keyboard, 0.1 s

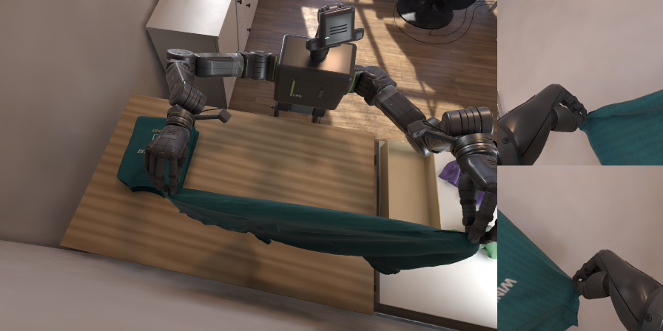R -181 545 187, -13 59 -79, -11 -81 -58, 0, tips 15 40 124, 22 52 126, 2 48 125, -13 47 122, -28 49 110. L 372 440 68, -19 45 -87, 9 89 44, 0, tips 14 -42 124, 21 -55 127, 4 -55 126, -13 -47 121, -28 -49 109. Base. Camera 1070, -1 92 40, 100 1 0

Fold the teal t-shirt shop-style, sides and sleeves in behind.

R> a4 s8 k1 L> a2 s8 k1
